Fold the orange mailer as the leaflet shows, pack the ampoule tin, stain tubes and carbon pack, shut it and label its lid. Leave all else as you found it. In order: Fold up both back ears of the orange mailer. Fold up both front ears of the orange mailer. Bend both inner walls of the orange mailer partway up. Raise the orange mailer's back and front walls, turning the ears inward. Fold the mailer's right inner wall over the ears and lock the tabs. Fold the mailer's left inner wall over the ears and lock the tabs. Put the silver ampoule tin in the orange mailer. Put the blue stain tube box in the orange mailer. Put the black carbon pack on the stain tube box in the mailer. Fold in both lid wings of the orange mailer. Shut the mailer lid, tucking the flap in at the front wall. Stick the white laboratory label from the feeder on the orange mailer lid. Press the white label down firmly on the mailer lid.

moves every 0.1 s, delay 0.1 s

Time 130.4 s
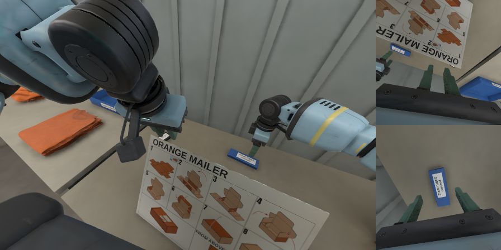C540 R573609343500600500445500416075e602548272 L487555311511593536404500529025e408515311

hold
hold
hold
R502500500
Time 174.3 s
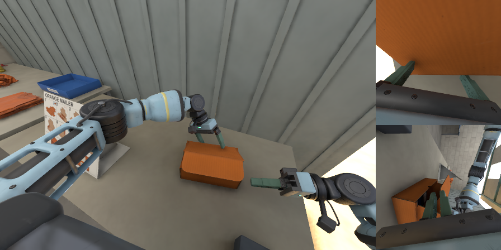C540 R549596299408531522464409481009e628587216 L528612351542586471435551556106e444553321

R487496481480507472500
R481501487482506469500
R473506495484504467495
R466510503486503466500
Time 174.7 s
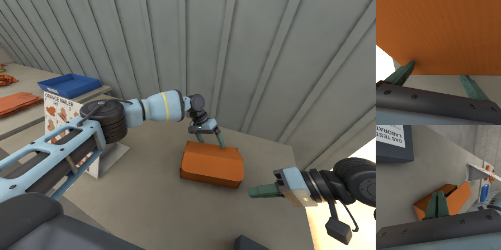C540 R543594291432572515429430510002e631574228 L528612351542586471435551556106e444553321

R461513508489501466500e448472590
R460515510490499466500e439455584
R461515511491499466500e428448573
R471511508493499474500e438458549
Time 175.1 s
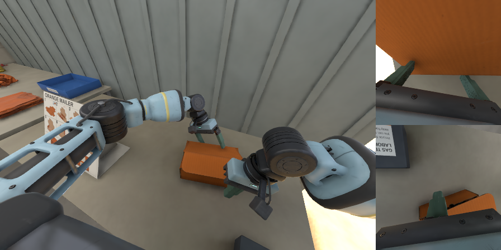C540 R527599293475597500405475520000e610562264 L528612350542586471435551556106e444552321

R486505503497500487500e468479521
Re491493505
hold
hold
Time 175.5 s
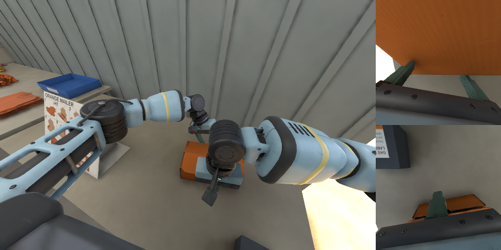C540 R519602295499600494402501521000e593551277 L528613351542586471435551556106e444553321

hold
R500498512499499501500 L499502499
R501497524499498500500 L498502498501499500500
R502506525503498499500
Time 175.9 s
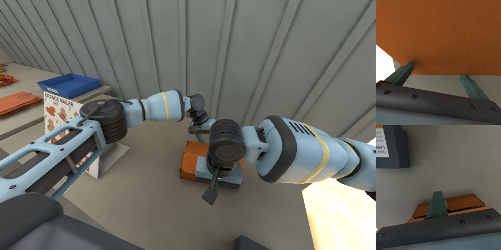C540 R519602297498600493402500521000e593550277 L528613350542586471435551556106e444553321

R502517521508499499500 L498501499
R504520522511500498500 L499501499
R505516526513500498500 L499500499
R505510528511500498500 L499499499
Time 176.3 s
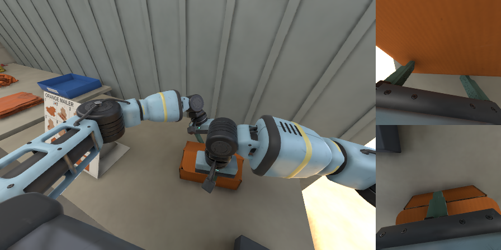C540 R520607307500600501402500519000e591552278 L527612350543586472434552555106e442552321

R506506526507500499500
R504502517 L500501498
hold
hold
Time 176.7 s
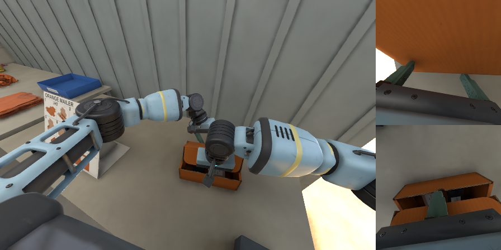C540 R522610316502599512402500519000e591553278 L527611350543586472434552555106e442552321

hold
R499502499496502501500 L499507497501502501500
R497504498493503501500 L499511496501503501500
R497503498494502501500 L499514496
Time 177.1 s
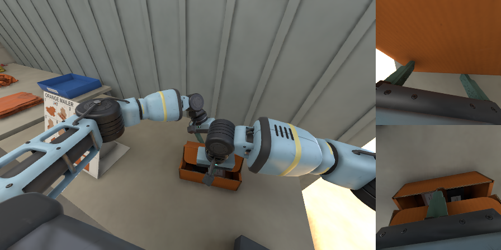C540 R522611316502599510402500520000e591554278 L527611350543586472435551555106e442552321

R498499499497501501500 L499515497500502502500
R500498500 L499516498
R500499499501500500500 L500515498
R500499498503500499500 L500512498
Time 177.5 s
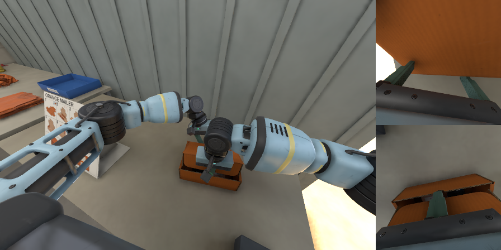C540 R522612316501600504402500522000e590555278 L527615349543585470436552557107e443555321

R499500498504500499500 L500510499
R500500500503500500500 L500509499
hold
hold
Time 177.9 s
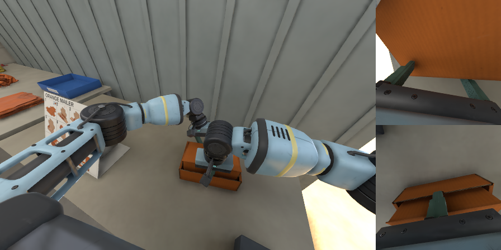C540 R521612315502600508402500522000e590555278 L527616349543585470436552557107e443555321

hold
R499497494503500499500e502494500 L499507499e501497500
R497494486506500499500 L499508498
R496489481506500499500 L499508498501500502500
